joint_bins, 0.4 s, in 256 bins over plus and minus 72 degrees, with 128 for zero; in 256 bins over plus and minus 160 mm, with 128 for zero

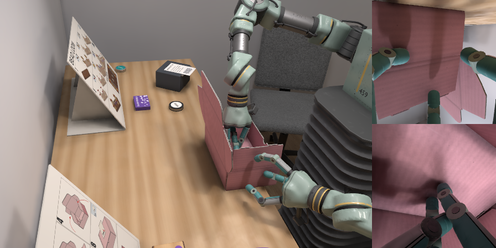R joints 108 24 -123 103 -91 56 146, 494 -59 23, 5 25 -97, 2 97 25, 27, tips 0 34 130, 8 9 154, -18 7 156. L joints 64 63 -88 120 -75 2 82, 489 113 80, 48 -85 -23, 70 53 -48, 71, tips 0 45 147, 36 -21 146, -38 -22 146. Torso joints 263. Base. Camera 850 680 675, -21 -79 -57, -97 23 4

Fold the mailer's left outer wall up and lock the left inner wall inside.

128 128 128 128 128 128 128 51 128 128 128 128 128 128 129 129 128 118 123 148 120 137 158 101 138 128 128 128 128 128 128 128 128 128 128 128 128 128
